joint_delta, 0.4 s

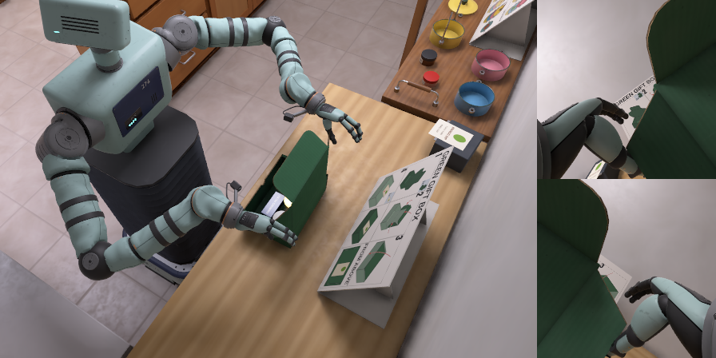R joints 58 47 -43 108 26 -71 95, 641 -130 194, 62 20 -76, 78 -7 62, 70, tips 6 -2 104, 18 81 105, 3 80 105. L joints 57 63 -46 108 26 -55 96, 644 212 194, 62 -22 -76, -78 -5 -62, 70, tips 8 2 104, 17 -81 106, 3 -80 106. Torso joints 233. Base. Camera 877 -507 1130, -31 45 -84, 85 52 -4

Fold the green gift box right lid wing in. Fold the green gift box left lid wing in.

R486465502555500409533499t513500500i500500500m500500500 L492489497570500411552501t508500501i500501500m500500500 B500500500
